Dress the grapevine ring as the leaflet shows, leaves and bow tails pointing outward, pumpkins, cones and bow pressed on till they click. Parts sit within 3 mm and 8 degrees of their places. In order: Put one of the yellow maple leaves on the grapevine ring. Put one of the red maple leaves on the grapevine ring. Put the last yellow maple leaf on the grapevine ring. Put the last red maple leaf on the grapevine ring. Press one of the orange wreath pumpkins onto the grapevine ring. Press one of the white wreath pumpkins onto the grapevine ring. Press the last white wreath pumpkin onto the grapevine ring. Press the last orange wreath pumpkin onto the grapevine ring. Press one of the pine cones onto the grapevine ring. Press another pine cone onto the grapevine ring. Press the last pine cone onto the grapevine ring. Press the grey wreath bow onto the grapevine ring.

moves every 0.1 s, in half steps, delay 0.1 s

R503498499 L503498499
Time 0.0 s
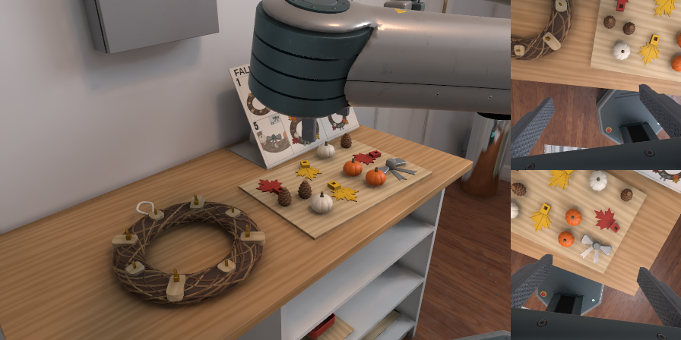C529 R584576505500600500557500582128e644527562 L532577433500600500557500582128e515522350

B501501495
B504503482
B508506464
B512508449
B515510438
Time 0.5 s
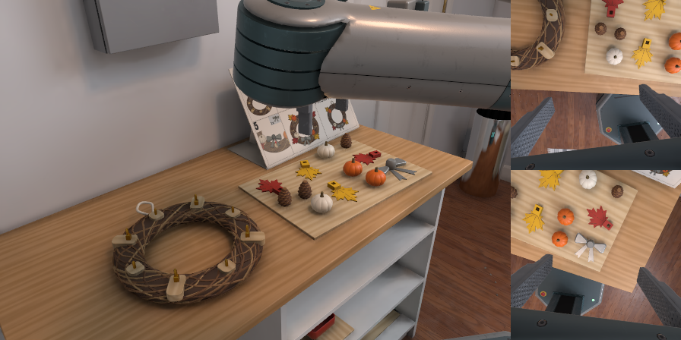C529 R589576510500600500562500578128e650526563 L532577442500600500562500578128e511522358

B516510433
B516510433
B515509439
B512508449
B508506464
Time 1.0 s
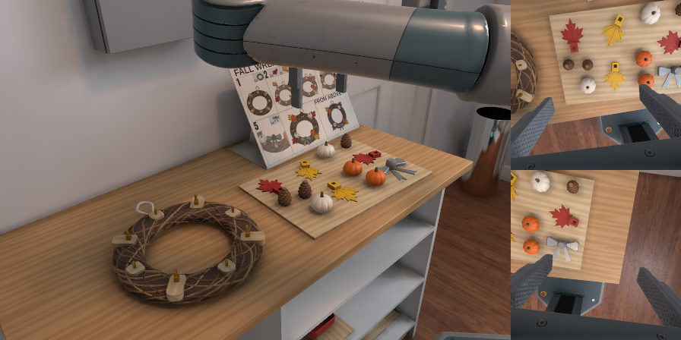C529 R605576527500600500579500562128e677526564 L534577474500600500579500562128e494522397

B504503482
hold
hold
hold
hold
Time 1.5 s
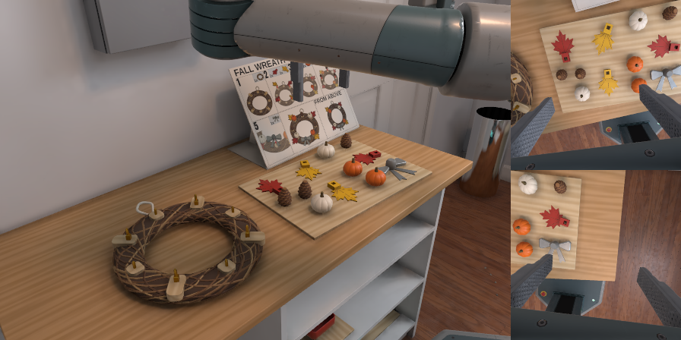C529 R609576530500600500581500558128e685526563 L536577479500600500582500558128e492522408

R517500513500506500500e523486500 L506518500500500500460
R537498527500512500500e551476500 L513538501500502500460
R568496552500522500500e590478500 L523568502500502500460
R594496572500530500500 L530590505500502500460
R612498588500538500500 L534608507500502500460
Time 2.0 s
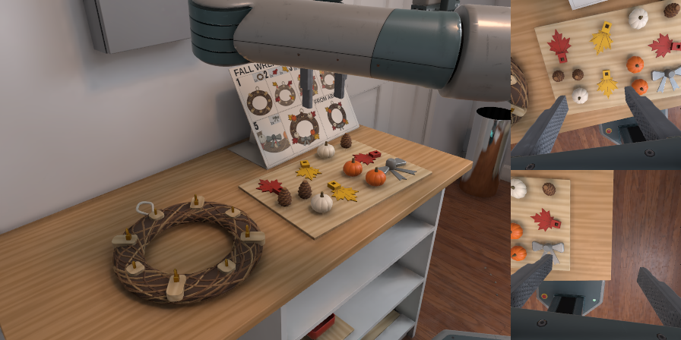C529 R615576535500600500586500552128e692523563 L538584480500600500582500557070e491525409

R616500594500540500500 L534620507500504500483
R607500586500536500500 L531626503
R589498570500528500500 L527626502502504501500
R558498544501518498500 L523622502502504501500e507566520
R530498522 L517614500502504501500
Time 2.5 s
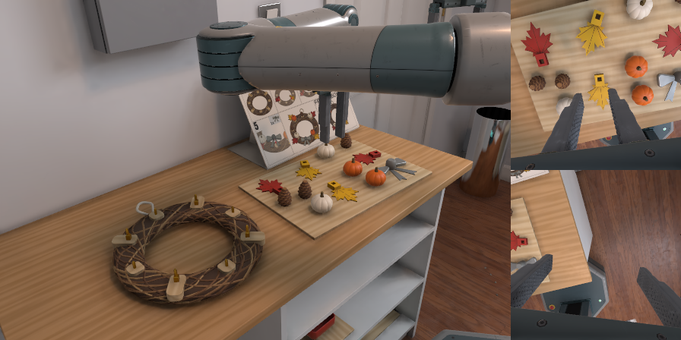C529 R637576552500600499596501529128e718526561 L544609481500600499583500556038e492539414

L511594500
L505572498500504500500
L503542499
hold
L501504498502500501500
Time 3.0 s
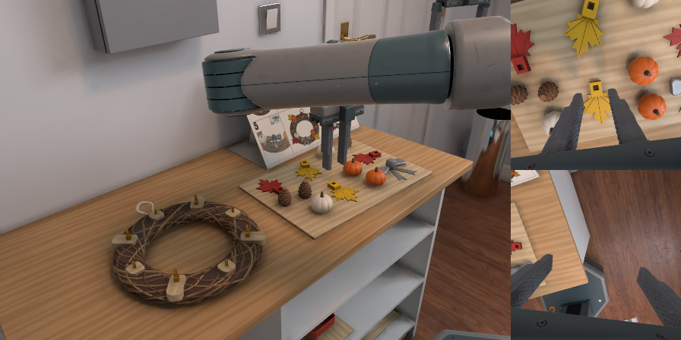C529 R639576554500600500596500527128e722527560 L546626482500600499585501553038e493549416

hold
hold
R501498498
hold
hold
R503496497 L501496498
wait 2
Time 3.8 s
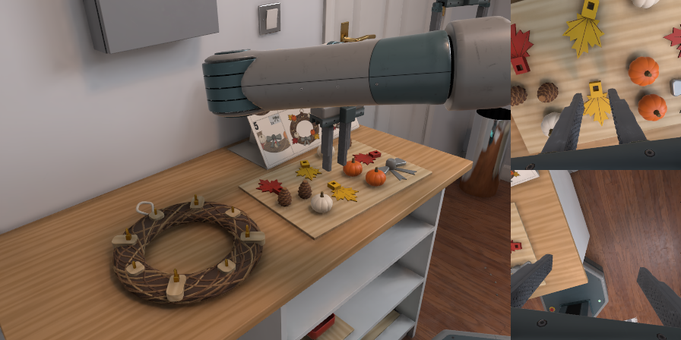C529 R639576554501600500596500527128e722527560 L546626482500600500584500554038e493549416

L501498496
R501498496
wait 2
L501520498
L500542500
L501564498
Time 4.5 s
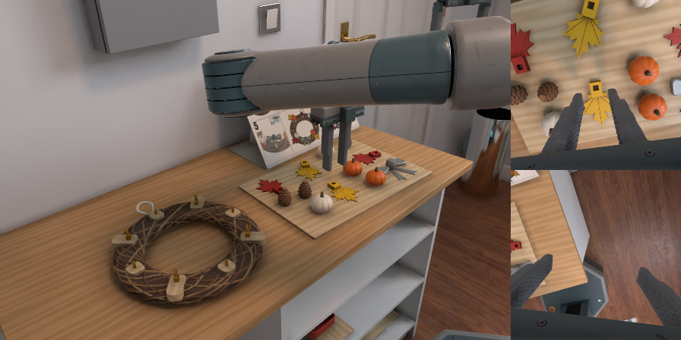C529 R639576554500600500596500527128e722526560 L546627481500600500584500554038e493551416

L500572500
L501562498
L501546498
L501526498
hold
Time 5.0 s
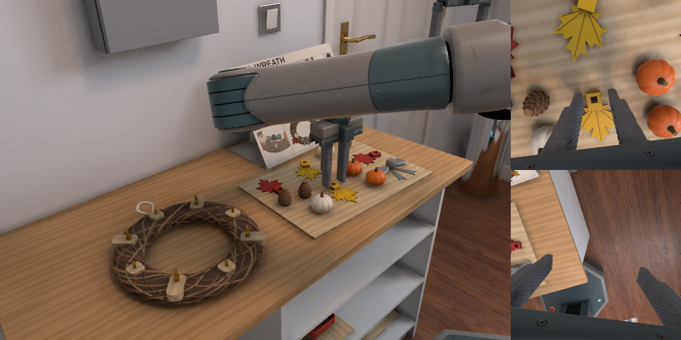C529 R639576554500600500596500527128e722526560 L546639482500600500584500554038e494557416

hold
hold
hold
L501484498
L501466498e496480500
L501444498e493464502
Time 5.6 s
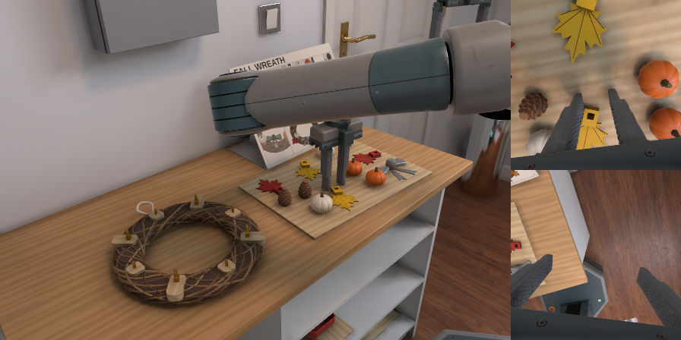C529 R639576554500600500596500527128e722526560 L546640481500600500584500554038e494558416

L501430498
L501430498
L501440498
L499462497
hold
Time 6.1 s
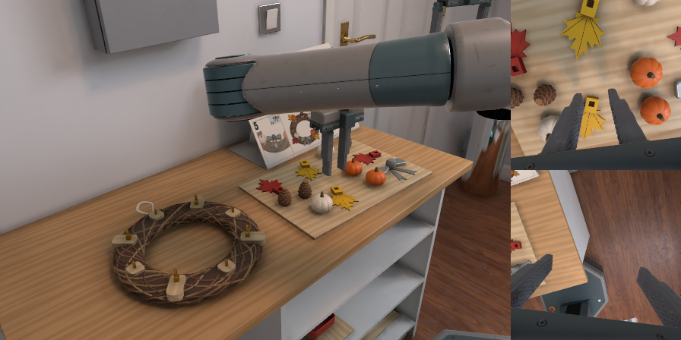C529 R639576554500600500596500527128e722527560 L546628481500600500584500554038e493550415

hold
hold
hold
L503498493500508500500
L503498486500518500500
L504500478501530498500
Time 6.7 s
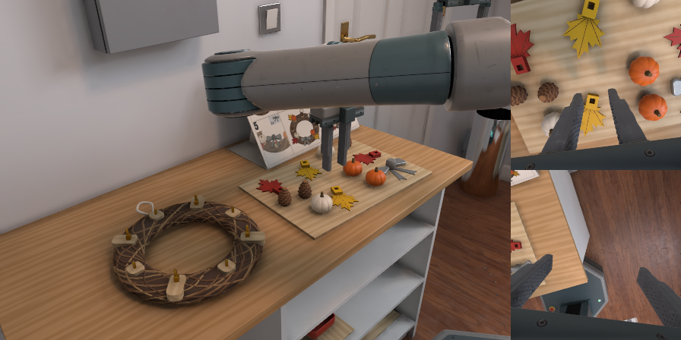C529 R639576554500600500596500527128e722527560 L546626481500600500585500553038e493549415

L504504474501538498500
L505514470500544500500
L505528470500544500500
L505552476500532500500
L503570486500518500500e504536495
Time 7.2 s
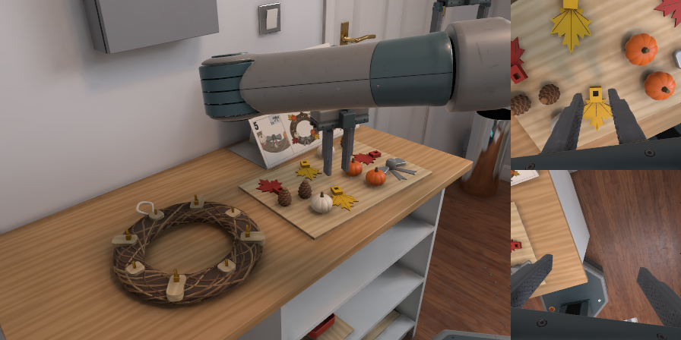C529 R639576554500600500596500527128e722527560 L546628477500600500596500529038e492550412

L500568494e506532502
L501552498
L501530498
hold
hold
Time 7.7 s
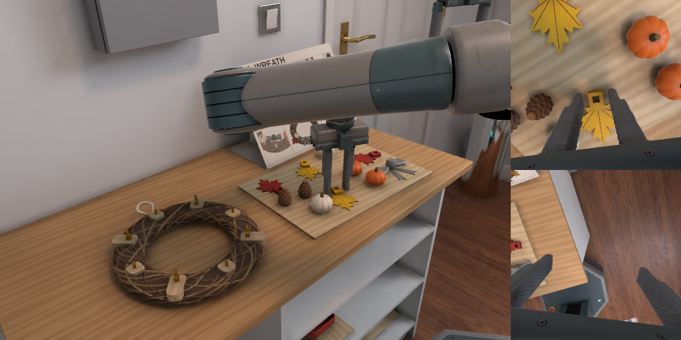C529 R639576554501600500596500527128e722527560 L546640475500600500598500522038e493555411

hold
hold
L501498498500500500462
hold
hold
hold
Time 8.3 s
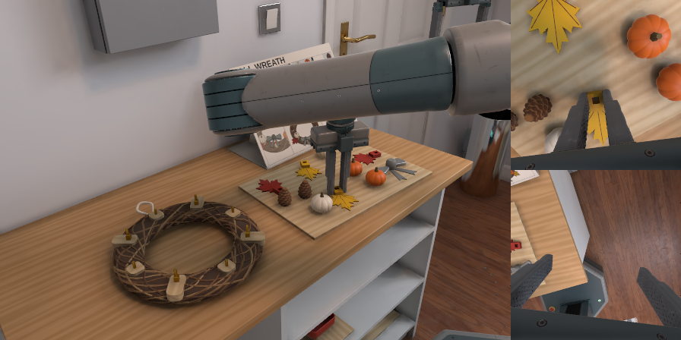C529 R639576554500600500596500527128e722527560 L547640475500600500598500522021e493556411

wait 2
L501482498500498500500
L501464498500494500500
L497438497500484500500
L494420493500472500500
L485404484500462500500
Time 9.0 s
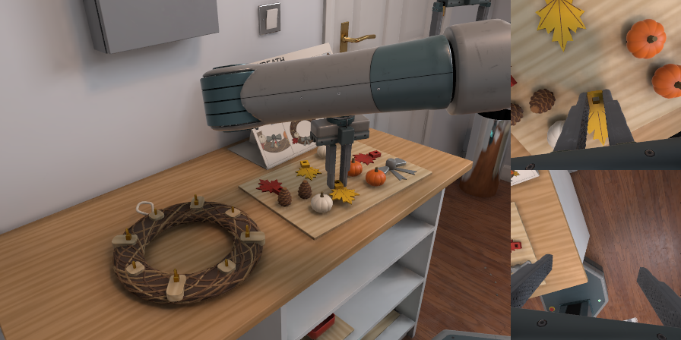C529 R639576554501600500596500527128e722527560 L546634475500600500596500527021e493554411

L473402470500454500500
L452418452500450500500
L435444435500448500500e486464403
L423470421498448499500e487476382
L416486417500450500500e495484374
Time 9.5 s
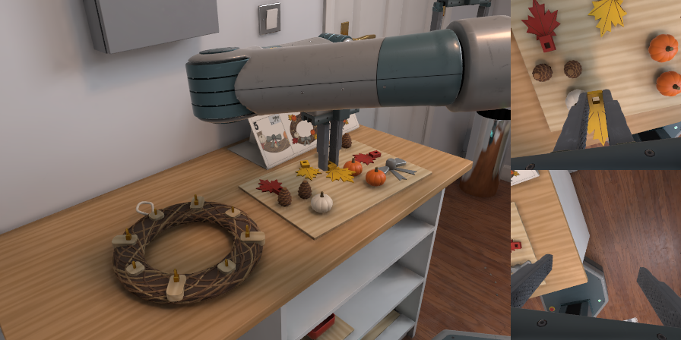C529 R639576554500600500596500527128e722526560 L538618467500600500582500557021e490545400

L413496413500450500500e502490372
L413498413500450500500e508492372
L413500413500448500500e514490379
Re500496500 L413498413499448502500
L412498415499448502500
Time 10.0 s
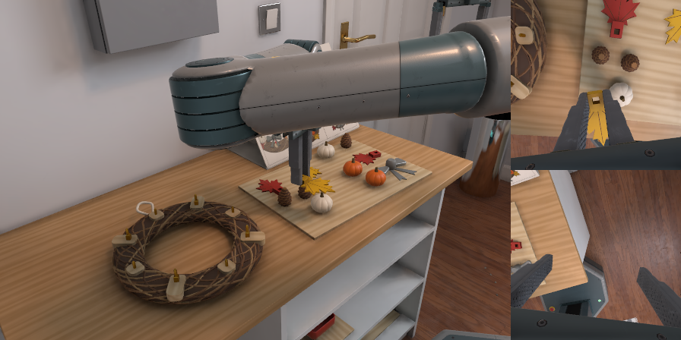C529 R639576554500600500596500527128e722527560 L520617450501600501557499582021e490542373

L412498415497450501500
L413500413498450499500
L415500414500450500500
L418506417500450500500
L425512427499454502500
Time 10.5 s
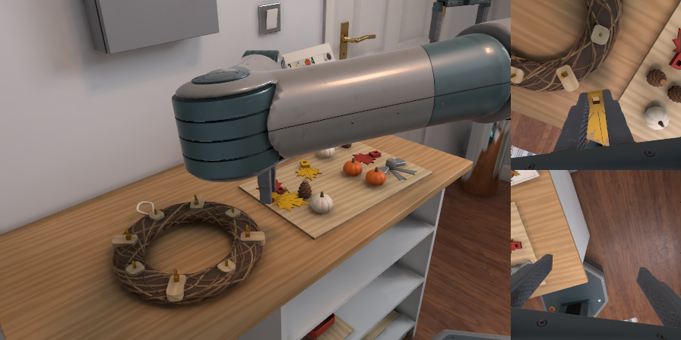C529 R639576554501600500596500527128e722526559 L502617433501600500524499597021e495540350

L444522444499462502500
L465528463499472502500
L482522480
L495512492
hold
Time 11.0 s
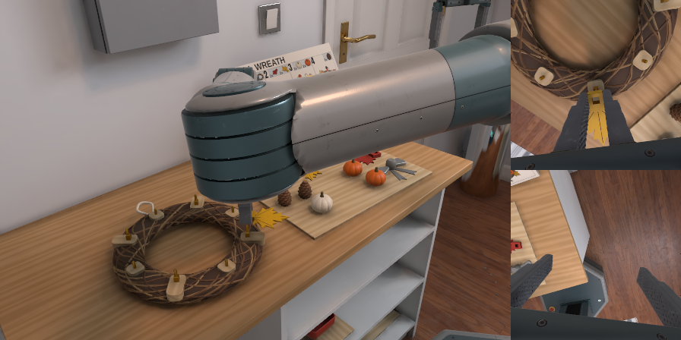C529 R639576554501600500596500527128e722526559 L492622424500600500502500600021e499540340

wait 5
L502498501
hold
L502498501500498500500
hold
hold
hold
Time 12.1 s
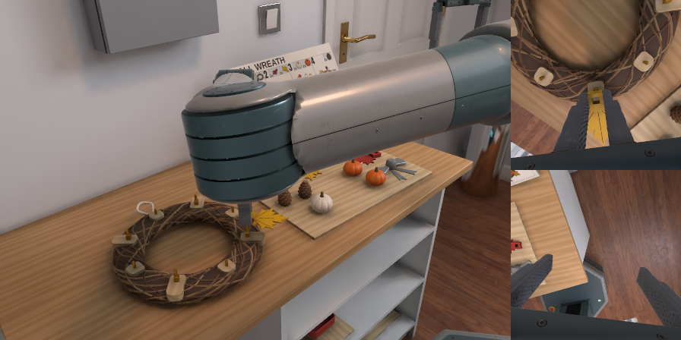C529 R639576554501600500596500527128e722526559 L492622424500600500501500600021e499540340

L504504500
L504512500
L504524500
L503534499
L502538501
L503538499
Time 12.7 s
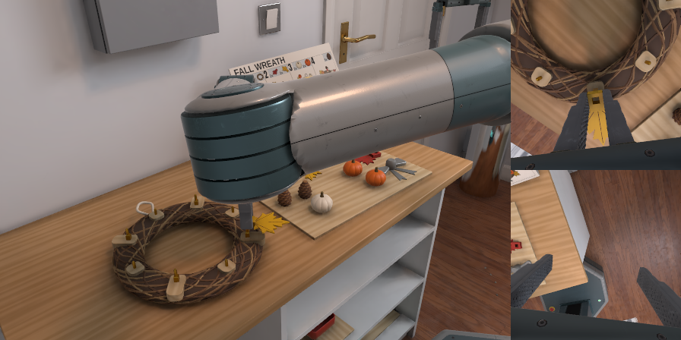C529 R639576554501600500596500527128e722526559 L492626424500600500501500600021e499541341

L503532499
L503524499
L503514499
hold
hold
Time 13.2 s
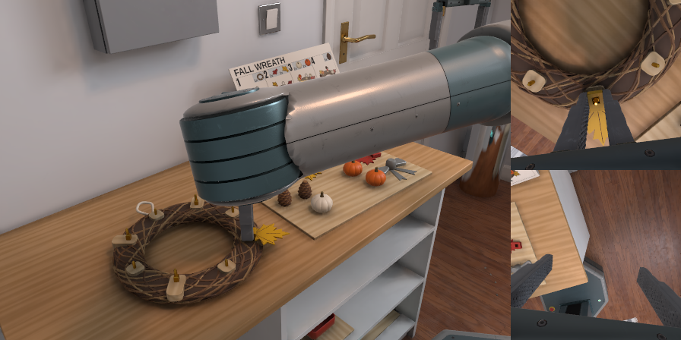C529 R639576554501600500596500527128e722526559 L492632424500600500501500600021e499542342

hold
L503498499500500500517
hold
hold
L500498500
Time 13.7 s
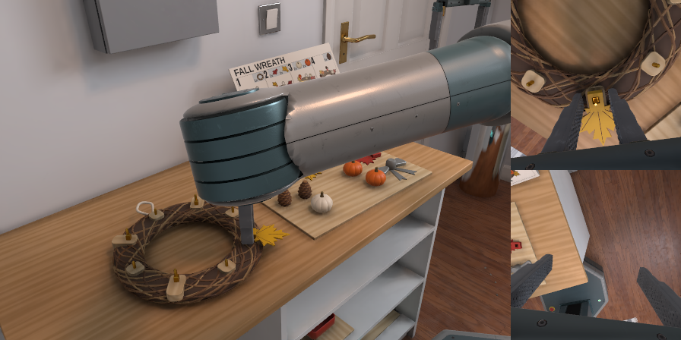C529 R639576554501600500596500527128e722526559 L492633424500600500501500600038e499542342

L500494500
L502480501500504500500
L503460503500508500500
L509440521500520500500
L518432543500532500500
L528444573500542500500
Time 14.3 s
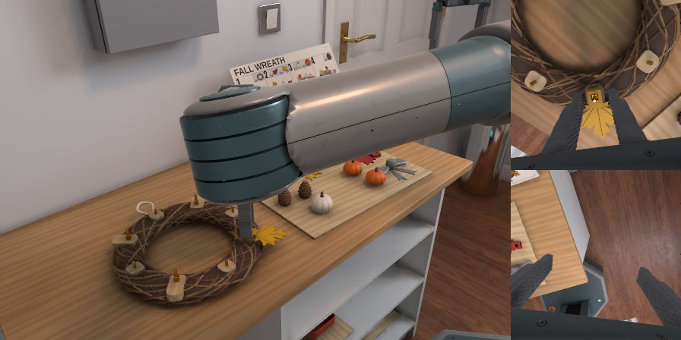C529 R639576554501600500596500527128e722526559 L493628425500600500505500600038e499541342

L535464595499548502500e463500591
L540482607500548500500e462504612
L541492612500550500500e464506621
L542496614500550500500e469508625
L542498614500550500500e475508623
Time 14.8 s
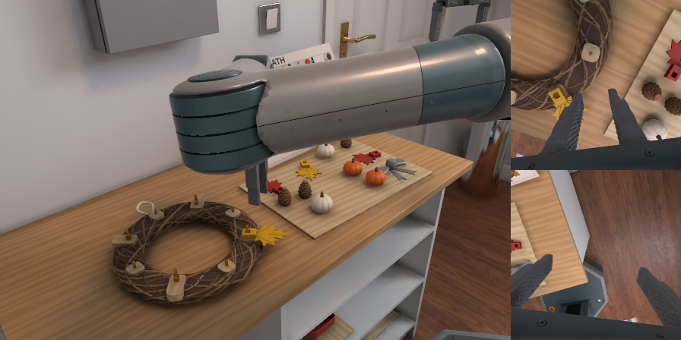C529 R639576554501600500596499527128e722526560 L499621443500600500536500593038e492542359

L542498614502550501500e482510626
L541500612502548501500e488508626
L540504607502546501500
L538512598502544501500
L527522575502536501500
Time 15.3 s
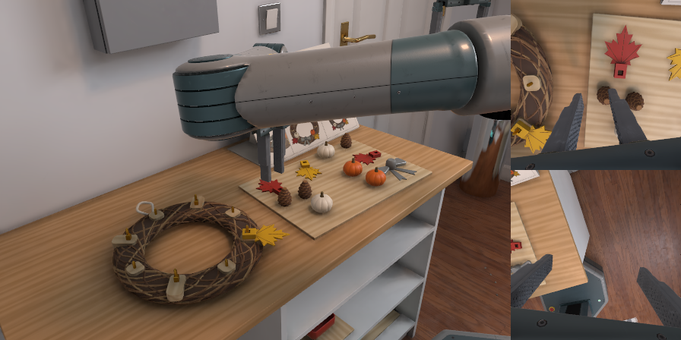C529 R639576554501600500596500527128e722526559 L507621466500600500566500575038e489543384

L518528548502528501500
L509522523
L505512508500508500500
hold
L503500499
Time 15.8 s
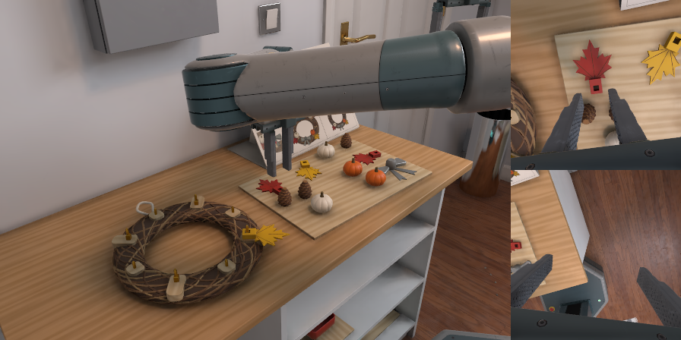C529 R639576554501600500596500527128e722526559 L511625477500600500579500562038e489546395

hold
hold
R501498498
hold
L501498498
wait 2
L501520496
L501542496
L501564496
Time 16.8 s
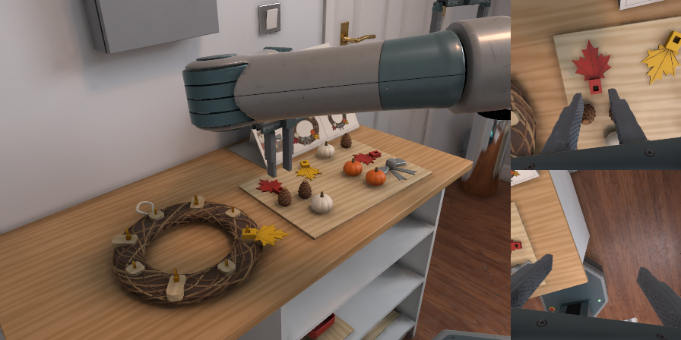C529 R639576554501600500596500527128e722526559 L511626477500600500579500561038e489546395

L501570498
L500560500
L501544498502500501500e503520508
L501524498e500504504
Le500502504
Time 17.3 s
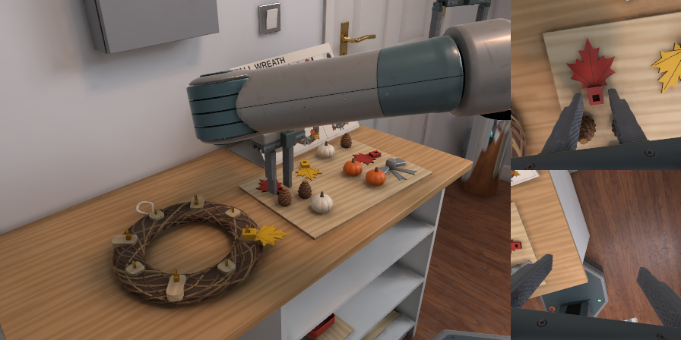C529 R639576554501600500596500527128e722526559 L511639477500600500579500561038e490552396

L501502498
hold
hold
L501498498500500500462
hold
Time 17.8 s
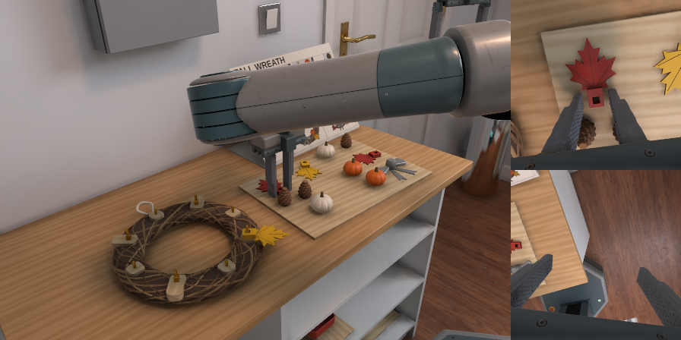C529 R639576554501600500596500527128e722526559 L511640477500600500579500561037e490552396

hold
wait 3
L503484499
L501466498500504500500
L495438496500512500500
L484416492500520500500
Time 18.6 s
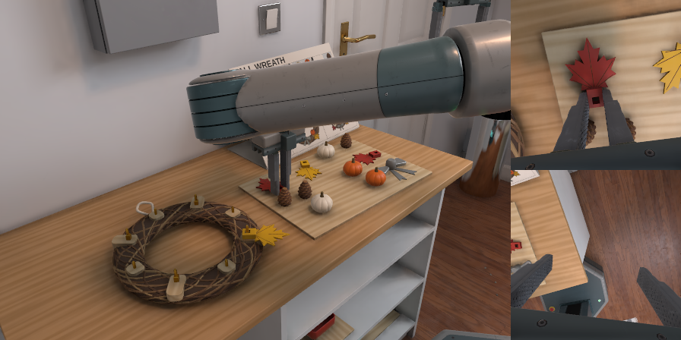C529 R639576554501600500596500527128e722526559 L511639476500600500579500561021e490552396

L462406481500528500500
L436406471500534500500
L413424458500538500500
L396444452500538500500e498468448
L387466448500538500500e500478449
